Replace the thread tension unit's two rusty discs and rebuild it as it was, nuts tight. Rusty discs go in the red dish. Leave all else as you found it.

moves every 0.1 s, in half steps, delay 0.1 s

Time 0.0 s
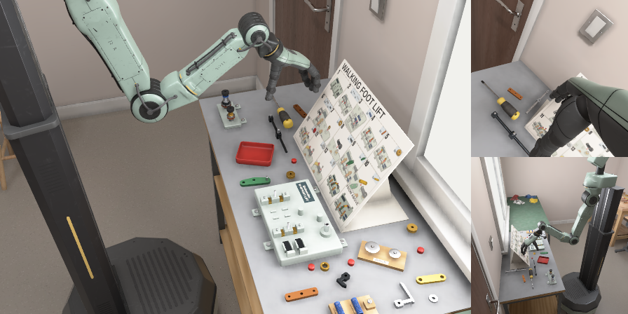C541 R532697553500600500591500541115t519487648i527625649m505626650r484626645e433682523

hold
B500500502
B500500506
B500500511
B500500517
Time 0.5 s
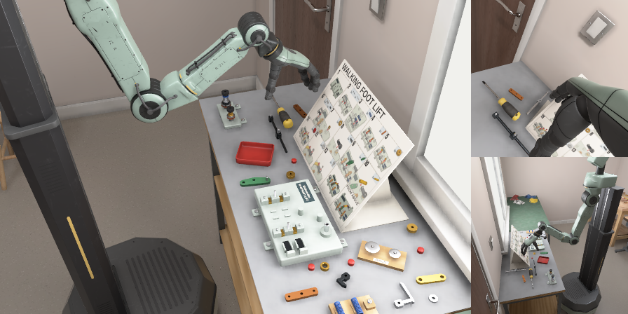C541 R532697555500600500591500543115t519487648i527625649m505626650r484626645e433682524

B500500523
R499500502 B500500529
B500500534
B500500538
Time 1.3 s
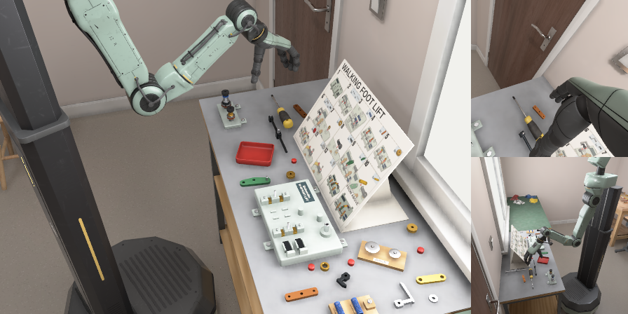C541 R518697586500600500579500562115t519487648i527625649m505626650r484626645e429682533

B500500558
B500500561
B500500564
B500500566
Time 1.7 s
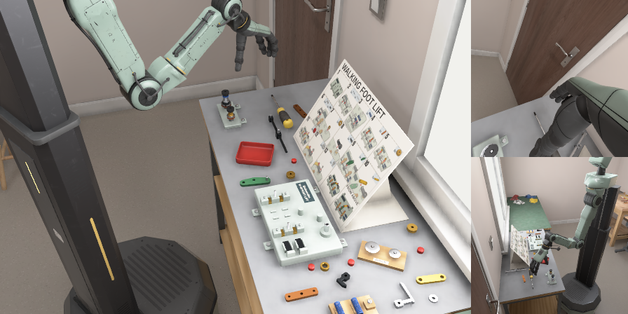C541 R502697609500600500566500575115t519487648i527625649m505626650r484626645e424682540

B500500567
B500500569
B500500569
B500500570
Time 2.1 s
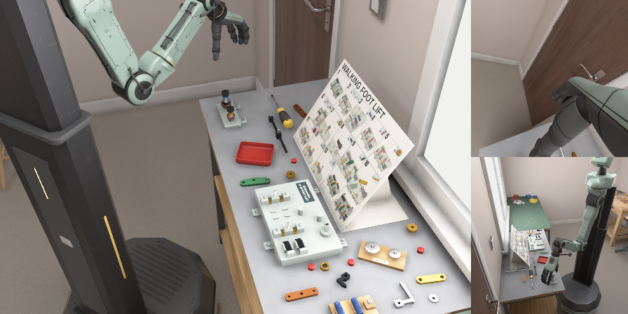C541 R479697630500600500549500587115t519487648i527625649m505626650r484626645e417682546

B500500569
B500500569
B500500568
B500500566
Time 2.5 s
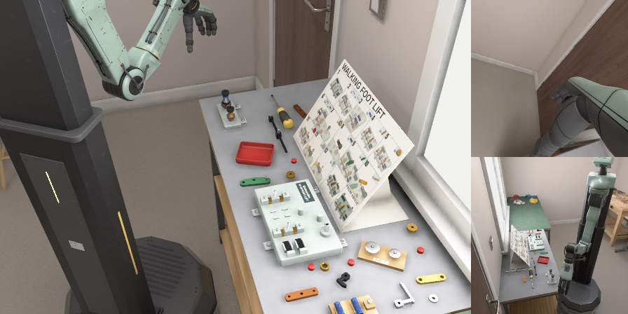C541 R452697646500600500529500596115t519487648i527625649m505626650r484626645e409682551

B500500563
B500500561
B500500558
B500500555
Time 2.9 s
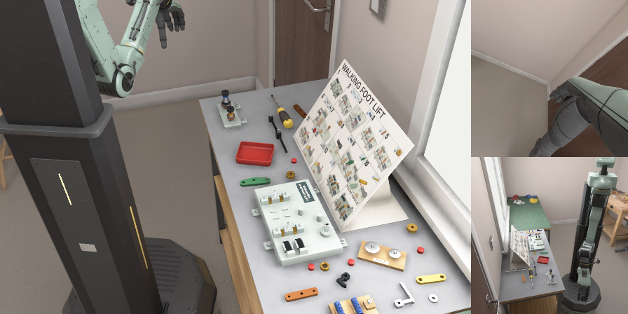C541 R425697655500600500511500599115t519487648i527625649m505626650r484626645e401682554

B500500551
B500500547
B500500543
B500500538
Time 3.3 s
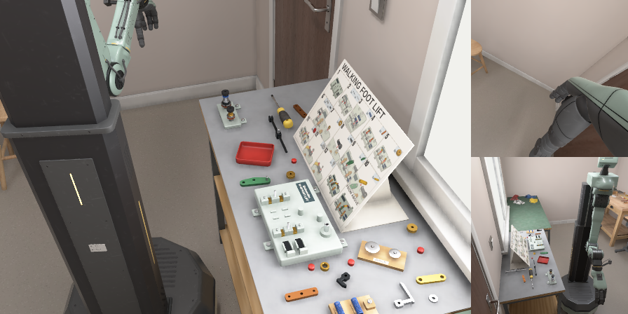C541 R404697659500600500496500600115t519487648i527625649m505626650r484626645e394682555

B500500533
B500500528
R503500499 B500500523
B500500517
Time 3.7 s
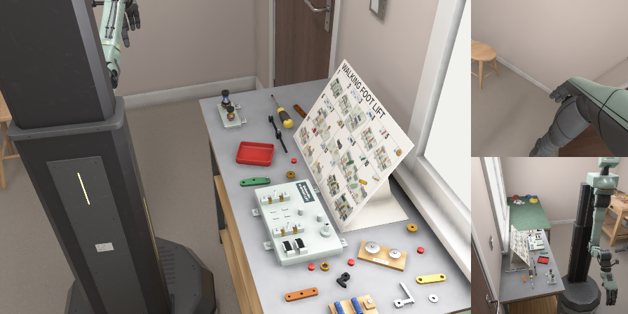C541 R391697659500600500487500599115t519487648i527625649m505626650r484626645e390682555

B500500511
B500500505
B497500502
B489500500
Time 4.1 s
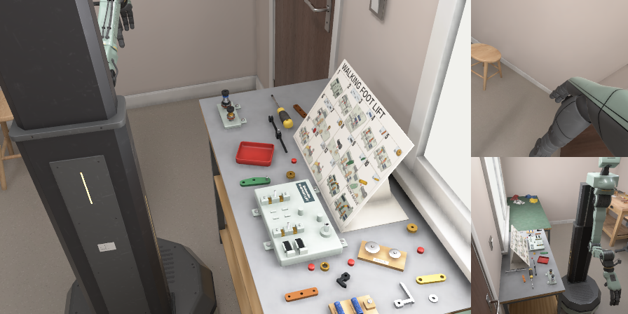C541 R387697659500600500485500599115t519487648i527625649m505626650r484626645e389682555

R501498498 B478500499
B467500499
B459500499
B451500500
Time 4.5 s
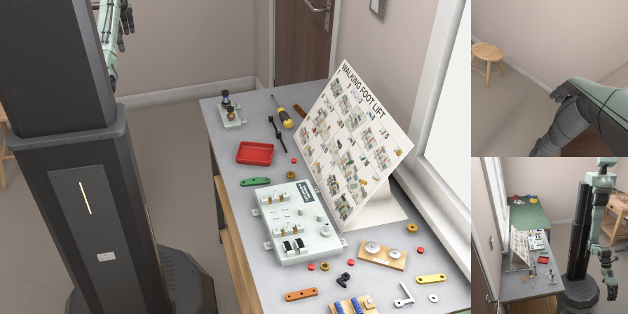C541 R390697646500600500485500599115t519487648i527625649m505626650r484626645e392682542

B446500500
R500500500 B443500500
B443500499
B444500499
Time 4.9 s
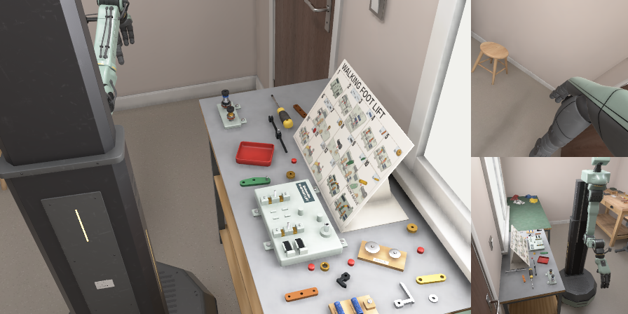C541 R394697621500600500485500599115t519487648i527625649m505626650r484626645e395682518

B447500499
B452500500
B460500500
B469500500
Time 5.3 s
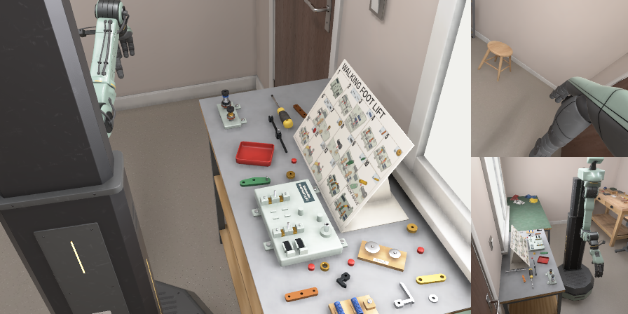C541 R397697600500600500485500599115t519487648i527625649m505626650r484626645e398682497

B479500500
B489500500
B497500496
B501500488
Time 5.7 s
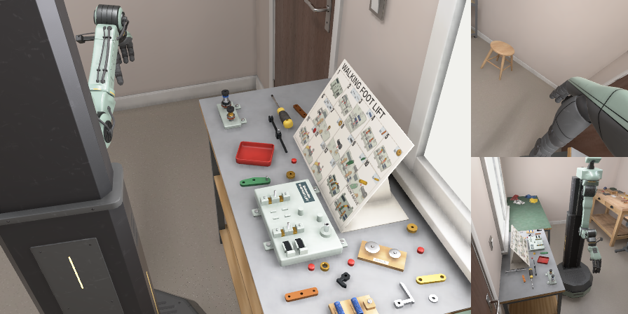C541 R398697594500600500486500599115t519487648i527625649m505626650r484626645e399682491

B501500477
R503500499 B500500466
B500500457
B500500450
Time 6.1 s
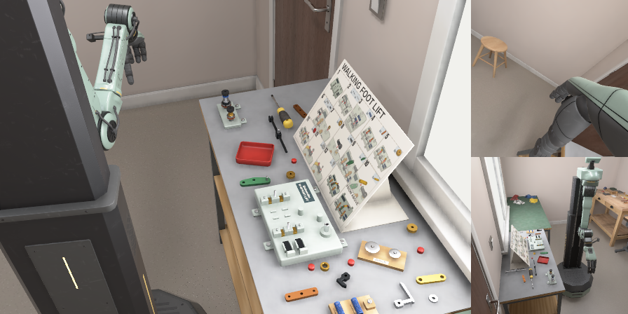C541 R413697594500600500495500600115t519487648i527625649m505626650r484626645e404682491

R502500501 B500500444
B500500440
B500500438
B500500438
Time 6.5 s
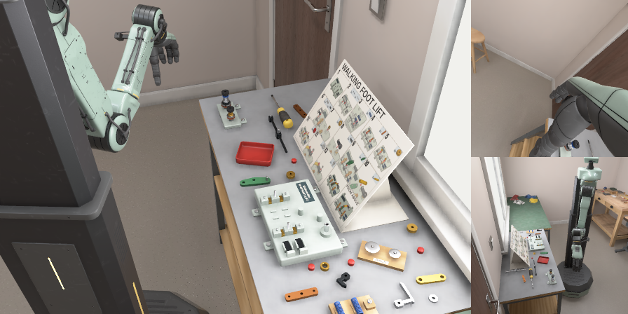C541 R439697590500600500513500599115t519487648i527625649m505626650r484626645e412682490

B500500440
B500500443
B500500449
B500500457
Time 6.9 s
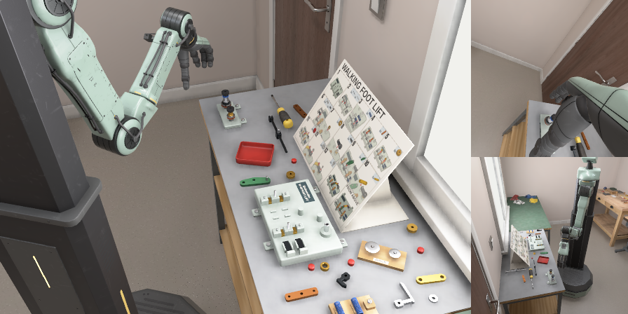C541 R463697581500600500530500595115t519487648i527625649m505626650r484626645e419682487

B500500465
B500500475
R497500501 B500500486
R497500503
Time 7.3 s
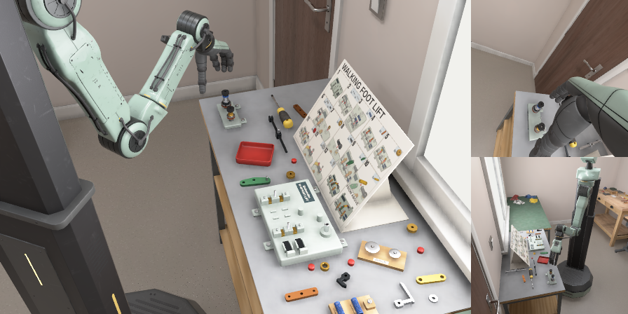C541 R474697575500600500538500593115t519487648i527625649m505626650r484626645e422682485

hold
hold
hold
hold
hold
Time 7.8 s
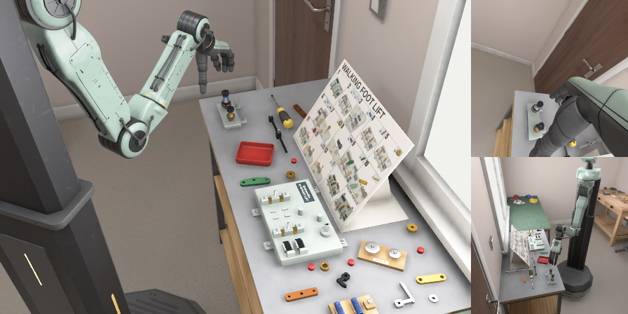C541 R474697575500600500538500593115t519487648i527625649m505626650r484626645e422682485

Ri501500500m501500500r500482501
Ri503500500m502500500r500449490
Rm503500500r502426457
Rr503443438
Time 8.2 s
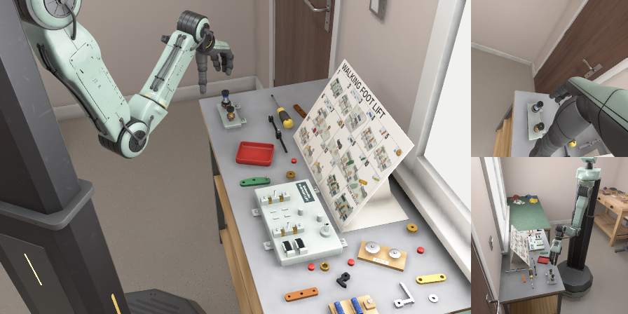C541 R474697575500600500538500593115t519487648i530625649m507626650r484573633e422682485

Rr503475447
Rr501497474
Rr500501492
Rt500501500i500496501m500499500
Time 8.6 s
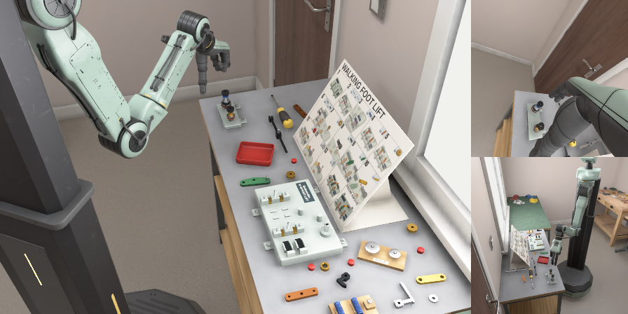C541 R474697575500600500538500593115t519487647i530625649m508626650r487548581e422682485

R502502501500508500500t500504501i500493501m500496500
R506506500500520500500t500507501i500490501m500492500
R508510501500534500500t500510501i501490500m500490500
R512514503501546498500t500511500i501490499m500489500
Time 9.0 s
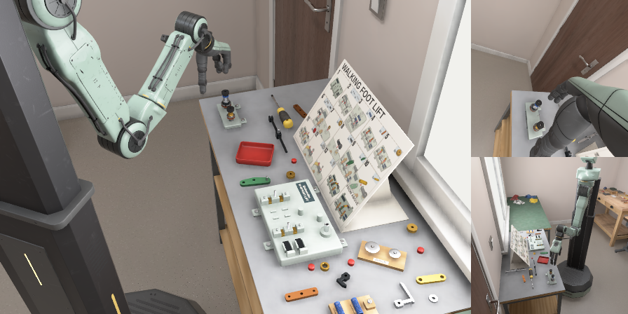C541 R475698575500600500551500586103t520494649i530614650m508618650r486549580e421682485

R514516503501554498500t500511500i500490500m500489500
R516518504501560498500t500511500i500490500m500489500
R517518505501562498500t500511500i500489500m500489500
R517518505499562497500t500511500i500489500m500489500
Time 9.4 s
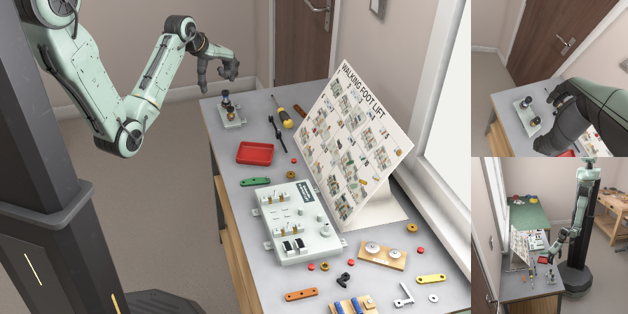C541 R478702576500600501583499556075t520508649i531601650m508604650r486549580e419682487

R517518505499562497500t500511500i500489500m500489500
R517518505501562498500t500510500i500489500m500489500
R516518504501562498500t500510500i500489500m500489500
R516518502498562499500t500509500i500495500m500489500
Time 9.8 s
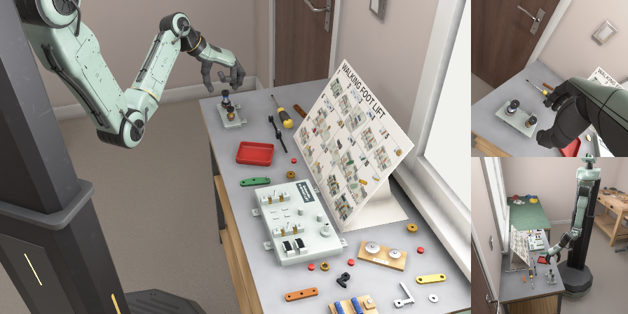C541 R482706577502600500599498512049t520521649i531587650m508590650r486549580e420680495

R518518503498562499500t500509500i500495500m500495500
R517518505501562498500t500503500i500496500m500495500
R511512504501558498500t500503500i500497500m500497500
R506506502500550500500m500498500
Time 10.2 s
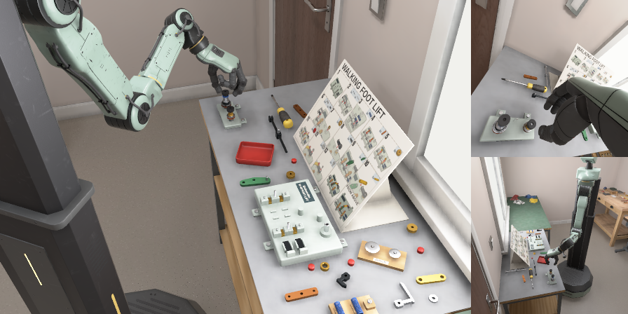C541 R486710578502600500594498465035t520528649i531581650m508583650r486549580e423675507

R506512500500532500500t501515497i499493498m500493498r500500498
R508522501t500502500i500499500m500499500r500500499
R506518500i500501500r500500501
Rt499495501r500500501
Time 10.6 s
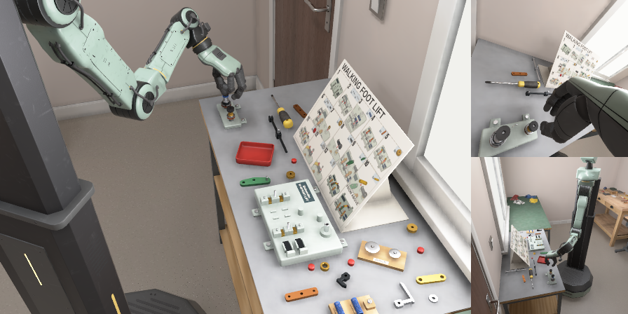C541 R487713578502600499588498452028t520533648i530579650m508580650r486549579e425672511

hold
R500500500
hold
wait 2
R499506502500504500500
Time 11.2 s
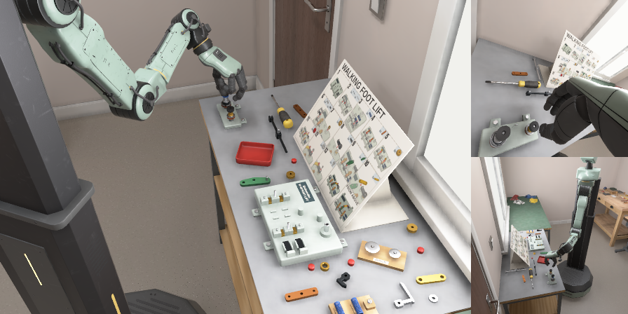C541 R487714578502600499588498453030t520531649i531581650m508581650r486549580e425672511

R499516504500510500500
R498524506498516499500
R497530507498518499500
R498532506500514500500
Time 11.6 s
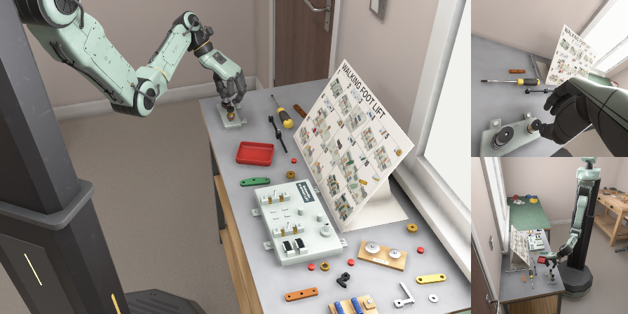C541 R487719579503600498583497444030t519531649i531581650m508581650r486549580e426670514

R499532502
R500530500502502501500
R500530500t500502500i500499500m500498500
R500528500t500503500m500499500
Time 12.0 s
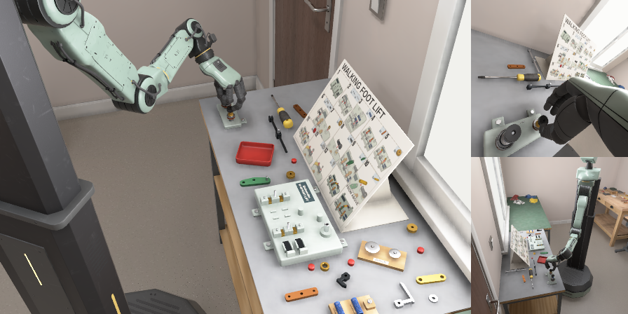C541 R487726579502600499581497441030t520532649i531581650m508581650r486549580e427670515

R500522500500500500500t501513497i499494499m500494498r500500498
R500512500t500501500i500498500m500499500r500499500
Rt500507498i500497499m500496499r500500499
Rt501516495i500494498m500494497r500500497
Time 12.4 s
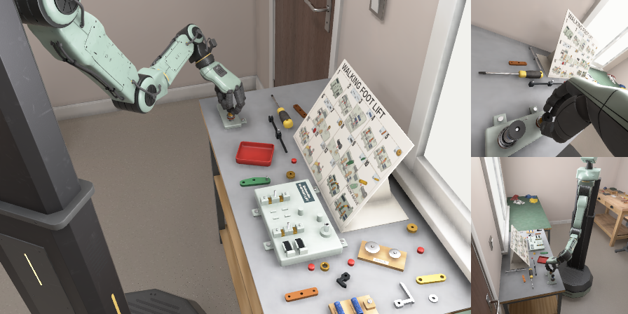C541 R486729579502600498581497441023t520536648i530577649m508577649r486548579e426670515

Rt502520494i499493498m500492497
Rt502525491i499491497m499491496r500500496
R503500497t502527490i499491497m499490496r500500497
Rt502528490i499490497m499488496r500500497
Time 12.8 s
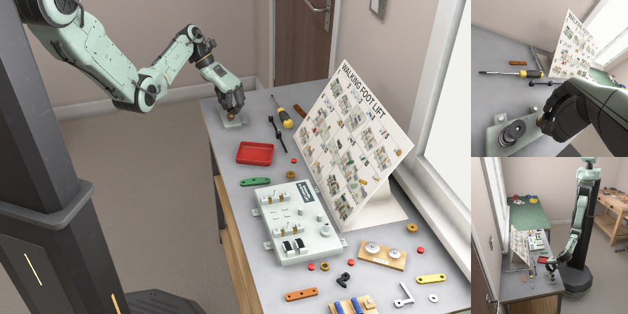C541 R486729580502600499581498441016t521539647i530573648m508574648r486548575e426670515

Rr500501497
Rr500501497
Rt502528489r500501497
Rr500501497
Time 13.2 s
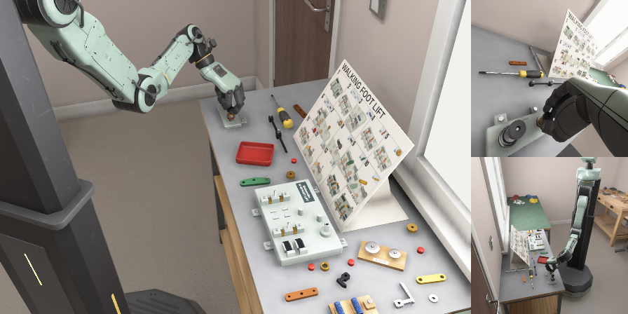C541 R486729580502600499581498441015t521539648i530573648m507574648r486550571e426670515

R504498495500490500500
R504498495500474500500
R504496495500448500500r500501498
R504496495500426500500
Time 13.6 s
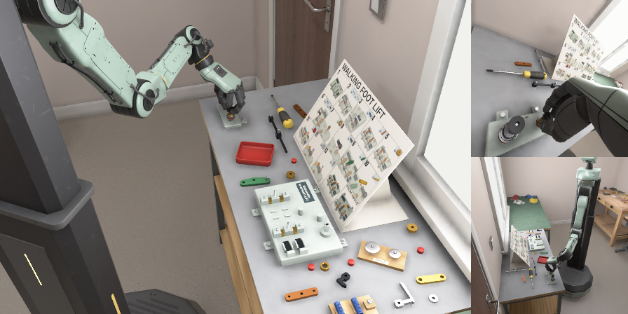C541 R486729580502600499591498459015t521539648i530573648m507573648r486550568e424674509

R504496495501420498500
R503496497501422498500
R503496499501426498500
R504498500501430498500
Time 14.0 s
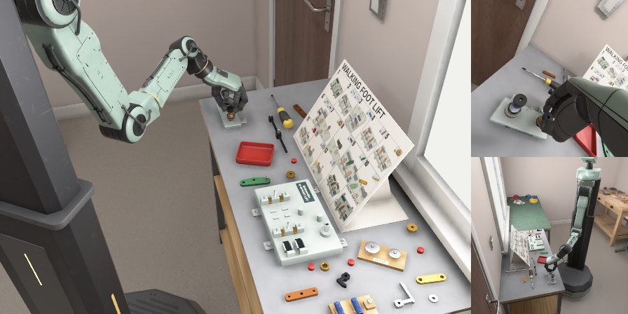C541 R486729579502600500599498516015t521539648i531573648m507573648r486551567e420680493

R504498500503432499500
R504496500503436499500
R506498500503438499500
R506498502503440499500
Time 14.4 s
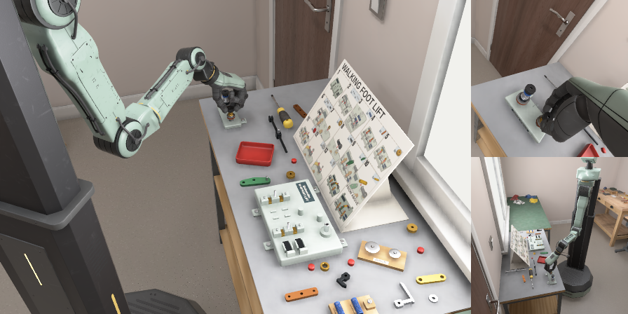C541 R486729579502600501580498560015t521539648i530573648m507573648r486551567e419682484

R506498502503442499500t500529489r500501500
R506498502500442500500
R506498502500442500500
R504498501502442501500
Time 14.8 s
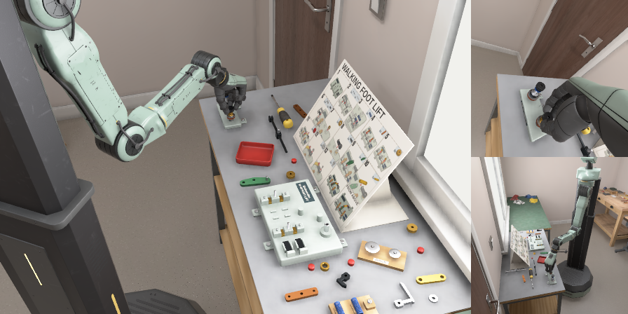C541 R486729579501600501547498588015t521539648i531573648m507573648r486552567e422682483

R504496501502442501500
R503496503502440501500
R503496503500436500500
R503496503500432500500
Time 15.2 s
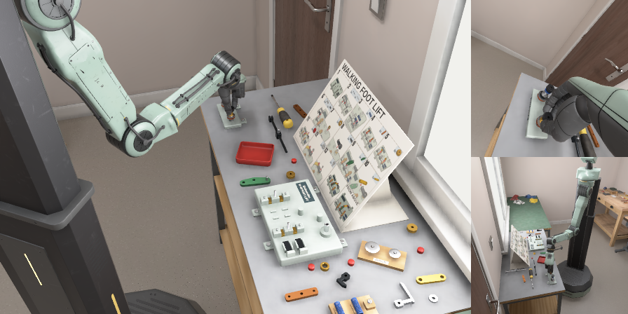C541 R486729579500600502504498600015t521539648i531573648m507574649r486552567e429680487

R503498503502426501500
R501498503502424501500t500525490i498491497m500489495
R501498503500438500500t500512497i499496499m500495498
R500500504500456500500t500499500i501500500m500499500
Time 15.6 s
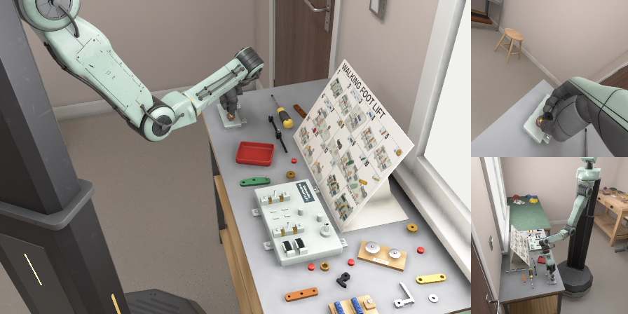C541 R486729579499600502454498589016t521539648i530573648m508574649r486552567e441674496

R501500503500476500500i500501500m500501500
Ri500501500
R499500502499498502500t499501500i500501500m500502500
R499500502t499499500i500502500m500502500
